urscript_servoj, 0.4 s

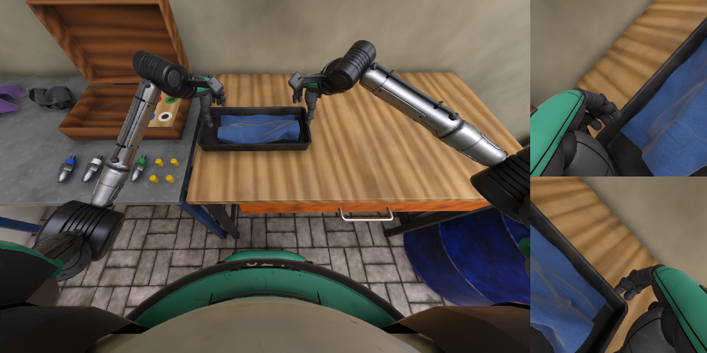R joints 60 43 -58 105 42 -69 39, 566 -117 905, 5 2 -100, 96 27 5, 79, tips 15 0 125, 24 94 126, 6 94 126, -10 40 66, -22 39 60. L joints 34 25 -22 107 28 -81 14, 559 153 899, 5 -2 -100, -96 27 -5, 78, tips 15 0 124, 21 -93 126, 4 -93 125, -13 -94 121, -27 -95 107. Torso joints 250. Base. Head 0 54. Camera 121 0 1284, 48 0 -88, 0 -100 0
servoj([1.0552, 0.7529, -1.0172, 1.8294, 0.7328, -1.1967, 0.6791]) # right
rq_move(44) # right
set_thumb([0.015, 0.000, 0.125]) # right
set_index([0.024, 0.094, 0.126]) # right
set_middle([0.006, 0.094, 0.126]) # right
set_ring([-0.010, 0.040, 0.066]) # right
set_little([-0.022, 0.039, 0.060]) # right
servoj([0.5968, 0.4450, -0.3812, 1.8650, 0.4886, -1.4217, 0.2428]) # left
rq_move(49) # left
set_thumb([0.015, 0.000, 0.124]) # left
set_index([0.021, -0.093, 0.126]) # left
set_middle([0.004, -0.093, 0.125]) # left
set_ring([-0.013, -0.094, 0.121]) # left
set_little([-0.027, -0.095, 0.107]) # left
set_torso([0.250])
set_base([0.000, 0.000, 0.0000])
set_head([-0.0006, 0.9508])

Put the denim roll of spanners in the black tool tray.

servoj([1.0524, 0.6712, -1.0460, 1.8393, 0.5947, -1.3607, 0.9192]) # right
set_middle([0.006, 0.095, 0.125]) # right
set_little([-0.021, 0.039, 0.060]) # right
servoj([0.6037, 0.3794, -0.4377, 1.8724, 0.3015, -1.5258, 0.4537]) # left
set_base([0.000, 0.000, -0.0001])
